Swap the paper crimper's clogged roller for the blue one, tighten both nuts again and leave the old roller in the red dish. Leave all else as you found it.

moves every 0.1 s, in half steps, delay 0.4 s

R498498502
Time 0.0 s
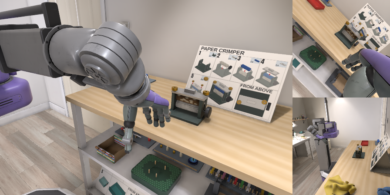C524 R495563341500600500547500588093t515490622i521603619m504605623r487605619l472601598e465515329

hold
Ri501500500r500493502l500498501
Ri502500500m501500500r500464501l501481507
Rm502500500r501442485l504457503
Rm502500500r503441464l509441481
Ri501500500r504464462l509453467
Rr503486473
Rr501498490l503494489
Rr500499495l502499494
R502496504500528500500t500504500i500497501m500496500r500499497
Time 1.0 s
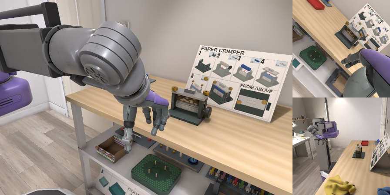C524 R495563341500600500547500588093t515490622i523603619m506605623r489546606l475556601e465515329

R505492508500572500500t500507500i500494502m500493500
R503488512500580500500t500510500i500491503m500490500
R503486512500554498500t500511500i500492502m500489500
R510480517498536498500t500511500i500492502m500489500
R517472526498536498500t500511500i500491501m500489500
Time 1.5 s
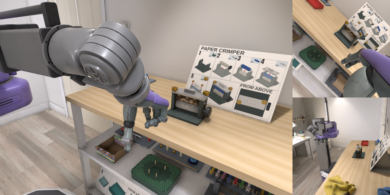C524 R496563341500600500552500585093t515491622i524603619m506604623r491532579l482533571e464514330

R521466532500556500500t500510500i500490501m500490500
R521464532500584500500t500507500i500489500m500489500
R517476526500590500500t500505500i500489500m500495500
R508496517498576498500t500505500i500497500m500495500
R503506506498546498500t500506500i500497500m500497500
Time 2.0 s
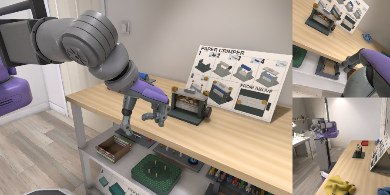C524 R498559344500600500586500551066t515507622i524589623m506587623r491532578l482533570e455511341

R500504502498520498500t500502499i499495500m500495499r500499499
Rt502521494i499484498m500485496r500499496l501499498
Rt500498500i500499500m501500500r500499500l500500501
R498500502500500500500t499497501i501505500m500504501r500500501l500500501
R498498502
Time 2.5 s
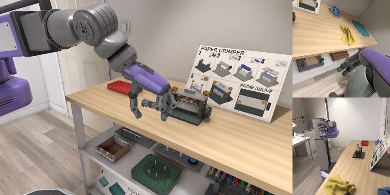C524 R501555349500600500600500492044t515518622i524577623m506576623r491532578l482533570e451509359

R498488502i500503500e500490500
R500472500t500499500m500501500e500472500
R500454500e500456498
R500448502e500450500
R498448502e498450502
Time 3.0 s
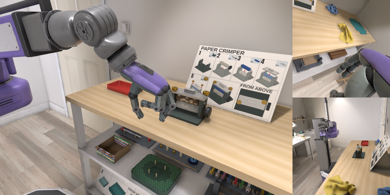C524 R501556349500600500599500490038t515521622i524574623m506574623r491531578l482532570e451509360

R498456502e498456502
R498460502e500460500
R500464502e500462502
R500476502
hold
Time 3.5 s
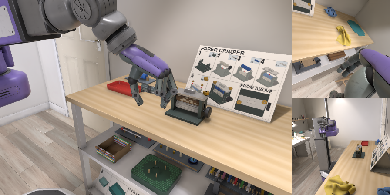C524 R501545349500600500599500490040t515520622i524575623m506575623r491531578l482532570e451499360

hold
hold
hold
hold
B499496500
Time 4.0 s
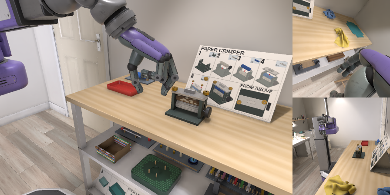C524 R501539349500600500599500490040t515520622i524575623m506575623r491531578l482532570e451492360

B497488499
B494478498
B491468497
B488459496
B487452495
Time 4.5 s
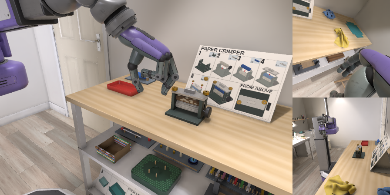C524 R502538348500600500599500490040t515520622i524575623m506575623r491531578l482532570e452492359

B486447495
B485444495
R500500500 B484444495
B485447495
B486451496
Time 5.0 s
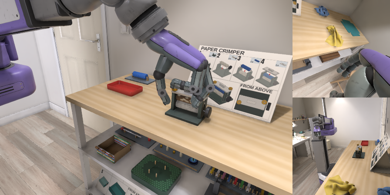C524 R517538331500600500599500488040t515520622i524575623m506575623r491531578l482532570e465492345

B488457496
B490464497
B493473498
B496484499
hold
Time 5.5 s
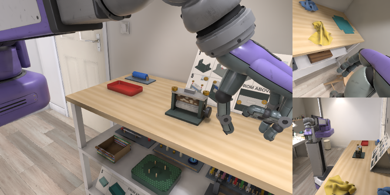C524 R538539307500600500599500487040t515520622i524575623m506575623r491531578l482532570e486492321

hold
hold
hold
hold
hold
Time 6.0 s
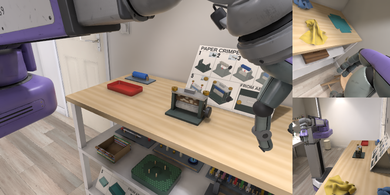C524 R544538299500600500599500486040t515520622i524575623m506575623r491531578l482532570e494492312

R496500531
R495500565500502500500
R500502601
R510502620500504500500
R524504628500504500500
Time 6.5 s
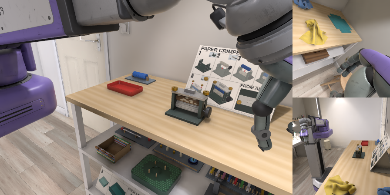C524 R544539299500600500599500486040t515520622i524575623m506575623r491531578l482532570e495492312

R534504629500504500500
R535504635
R529504641502502500500
R520504645502504500500
R512502648
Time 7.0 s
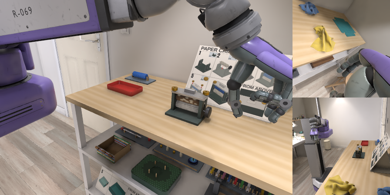C524 R547539325500600500599500483040t515520622i524575623m506575623r491531578l482532570e495493332

R503502651500504500500
R495504654
R483504654502502500500
R474504649502502500500
R462504647502504500500
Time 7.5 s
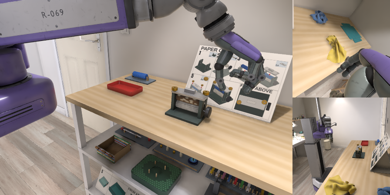C524 R553541361500600500598500480040t515520622i524575623m506575623r491531578l482532570e500494360

R455504641
R446504637502502500500
R441504631502504500500
R436504622
R437506616502502502500
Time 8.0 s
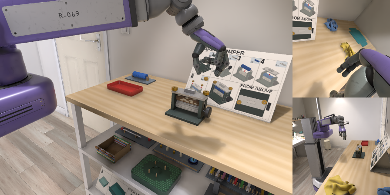C524 R547542398500600499597500477040t515520622i524575623m506575623r491531578l482532570e496495391

R453514611502502502500
R474524605500504502500
R490534572
R497542537
R499528508502500502500
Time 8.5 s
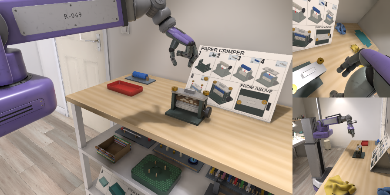C524 R532543430501600500597499474040t515520622i524575623m506575623r491531578l482532570e484496417

R500512500
R500500498
hold
hold
hold
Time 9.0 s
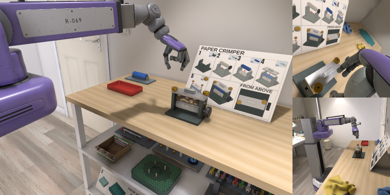C524 R530551443500600500596500472040t515520622i524575623m506575623r491531578l482532570e483502431

hold
R500498498
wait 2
R517502494500520500500
R537508487500544500500
R558514482500570500500
R574518480500588500500
R582520477500598500500
R583522474498602500500
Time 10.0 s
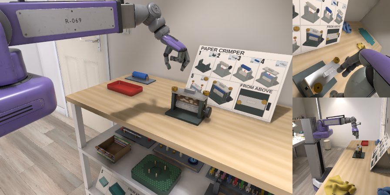C524 R531551442500600500595500468040t515520622i524575623m506575623r491531578l482532570e484502431

R583522474498602500500
R582524477498604500500
R566534481498602500500
R544546486498594500500
R523548491500568500500
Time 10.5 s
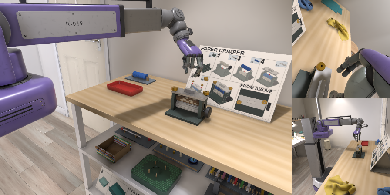C524 R548556437500600501550501413040t515520622i524575623m506575623r491531578l482532570e511506444

R507542495500540500500
R500526498500518502500
hold
hold
hold
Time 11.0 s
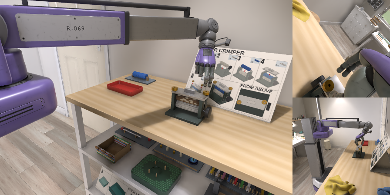C524 R562565433500600500473500404040t515520622i524575623m506575623r491531578l482532570e544514448

hold
R498512498500508498500t500501500i500499500m500499500
R500524498500514498500t500504500i500496500m500496500
R500530498500512500500t501514497i499494499m500493498r500500498l501500499
R500526500t500500501i500500501m500499500r500500499l501500500
R498514500t500501500i500499500m500499500
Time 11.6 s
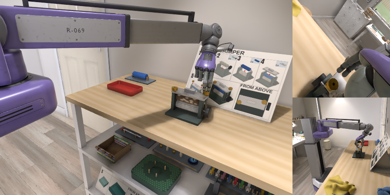C524 R563569433499600500465500406040t515520622i524575623m506575623r491531578l482532570e547517448

Rt502518494i499490498m500491498r500499497l501500499
Rt500499501i500499500m500500501r499500500l500500501
Rt499495501r500500501
R499498496t499493502i501504501m500505502
Rt500496500m500502500
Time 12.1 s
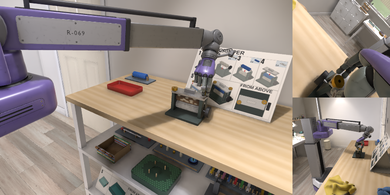C524 R563575433500600500458500409031t515525622i523572623m506571622r492531578l482532570e549522448

Rt500502500i500496500m500498500
Rt500507500i500491500m500494500
R500500498t500506500
Rt500505500m500494500
R498500498502498500500t501505498i499496499m500498499r500500499
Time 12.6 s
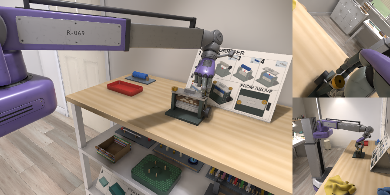C524 R563575433500600500459500409033t515523622i524572623m506571623r492531578l482532571e549522448

R498498498502496500500t502513495i499492498m500494497r500499496l501500497
R498498498500488500500t502517494i499491498m500493497l502499496
R500498498500456498500r500499496
R500498498500420498500r500499496l502500496
R498498498500396498500r500499496l502499496
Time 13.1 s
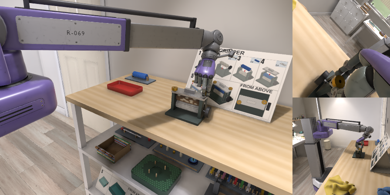C524 R563575433500600500459500409022t515528622i524564623m506565623r492531578l482532571e549523448

R498498498500392500500t502518494i498491498m499492497r500499496l501499496
R498498498500390498500t502520493i498489498m499491497r500499496l501499496
R498498498500392498500t502523491i498488497m499491496r500499496
R498498498500390498500r500499496l500500498
R498498498500390498500r500499496l500501498
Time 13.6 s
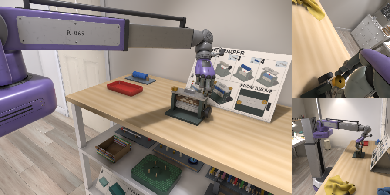C524 R563575433500600501504501400020t515529622i524563623m507565623r492530573l484531564e537522447

R498498498502390498500r500500496
R497498496502392500500
R499498496502390500500t501521492r500500497l500501499
R500496498502398498500
R500496498504434497500
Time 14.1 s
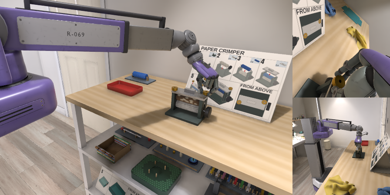C524 R563575433499600499583500445019t516529621i524563623m505564622r492528568l483530559e516522433

R500496498504470497500
Rt500521492i497487497r499501498
hold
hold
Rt500511497i499494499m500496499r500500499
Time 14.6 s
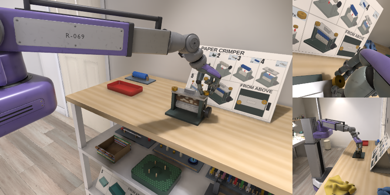C524 R563575433500600499597500524019t516530621i525564623m505564622r492528565l483531557e514522413

Rt501500500i501500500m500501500r500499500
R504496497i501501500
R510496499t500500499i500501500
R521496489t499500499i500501500m500501500
R534498481i500502500m500502500
R545498488t498501499i500505500m500505500r500501500l500500501
R547498504i499506500r500500503l500500506
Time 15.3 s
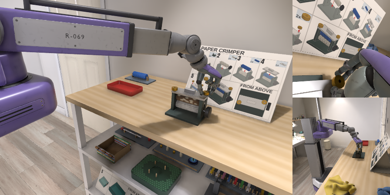C524 R563575433501600500596499527023t517527622i525565623m505565622r492528564l483531557e514522412

R536498525t501506499r500502507l500500509
R519498538m501502500r500501507l500501510
R496498541t505506500l500501505
R475498536t507503500r499501503
R460500518t507499501m500500501r499501503l500501502
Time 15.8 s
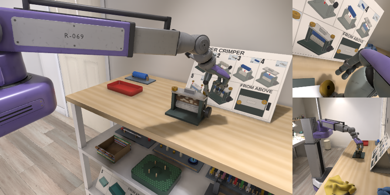C524 R571575431500600500596500527035t512519622i524569623m505569622r492528566l483531558e522522411

R455500498t506493502
R463500477t503490503r500501503l500501502
R477500463t499487503l500500502
R500500458t495486503
R521500463t491490502l500500502
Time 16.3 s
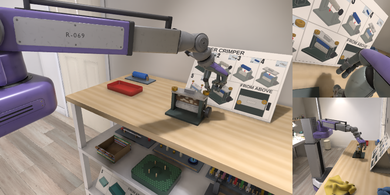C524 R570574439501600500596499527023t516533619i524571623m506571623r491530575l482532567e521521417

R538500481t490497500
R542500500t491503499
R534498524t495506499
R519498536t499508499
R495498539t504509499
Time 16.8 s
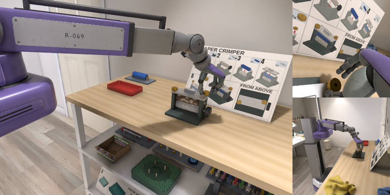C524 R566574432501600500596499527041t520515623i524571623m506571623r491531578l482532569e517521411

R474498534t507506500
R460498518t511503501
R453498498t510496502
R461500477t507491502
R475500463t503484503
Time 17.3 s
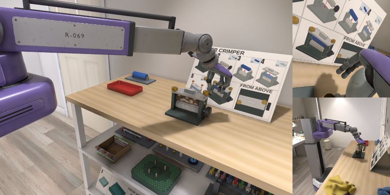C524 R573574436500600500596500527034t505523621i524571623m506571623r491531578l482532570e524522415

R498500456t497482504
R519502461t492485503
R535500479t491494501
R542500500t491502499
R535498521t494507499
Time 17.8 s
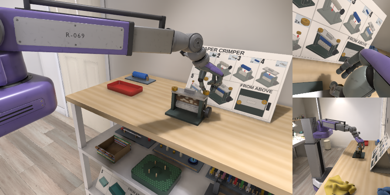C524 R565574436501600501596499527026t524531620i524571623m506571623r491531578l482532570e516521414

R519498536t499510499
R496498543t503511499
R476498544500502500500t509511499
R460500532t513505500
R449502513t512497502
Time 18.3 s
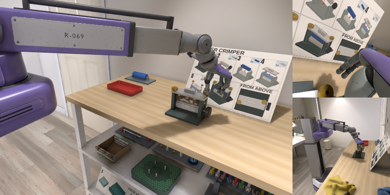C524 R572574432500600500596500527045t509512623i524571623m506571623r491531578l482532570e523521412

R452502476t507495502
R465500450t501497501
R480498454t498498501
Rt496499501
Rt498499500
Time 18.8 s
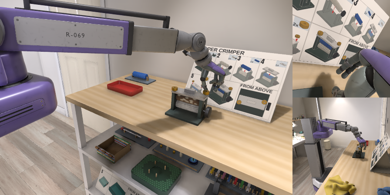C524 R567574440500600500596500527029t516527621i524572623m506571623r491531578l482532570e519521419

hold
hold
hold
R504498501
R510498501
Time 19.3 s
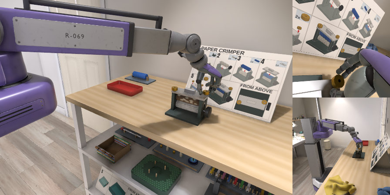C524 R563574433500600500596500527032t515524622i524572623m506571623r491531578l482532570e514521412

R521498491
R532498482
R543498486t499503500
R545498502t499507499
R536498523t500510499
R519498538t503510499
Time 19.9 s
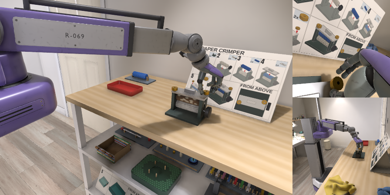C524 R565574433500600500596500527035t516521622i524572623m506571623r491531578l482532570e516521412

R496498541t505508499
R477500536t507504500
R462500515t505499500
R455500496t504496501
R464498475t501493501
